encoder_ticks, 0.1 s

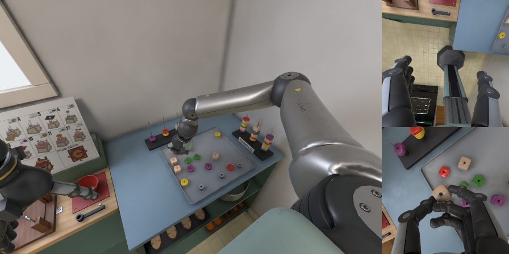R joints 92 50 -111 105 -58 -21 -99, 588 -266 120, 37 0 -93, -46 -87 -18, 0, tips 0 -26 146, 23 14 147, 0 -15 123, -23 -20 110. L joints 138 34 -112 130 -69 34 -85, 390 133 365, 0 0 -100, 0 -100 0, 126, tips 0 76 145, 23 -74 147, 0 -74 147, -23 -74 147. Torso joints 844. Base. Head -32 42. Camera 127 -45 728, 63 -39 -67, -53 -85 0
3097,2616,786,3244,1390,1807,921,0,0,-26,146,23,14,147,0,-15,123,-23,-20,110,3619,2433,776,3529,1260,2435,1080,126,0,76,145,23,-74,147,0,-74,147,-23,-74,147,844,0,0,2048,1687,2523

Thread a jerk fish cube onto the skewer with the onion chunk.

3111,2535,816,3150,1348,1850,955,0,0,-24,145,23,11,147,0,-15,123,-23,-20,110,3619,2434,776,3529,1260,2435,1080,126,0,76,145,23,-74,147,0,-74,147,-23,-74,147,844,0,0,2048,1687,2523
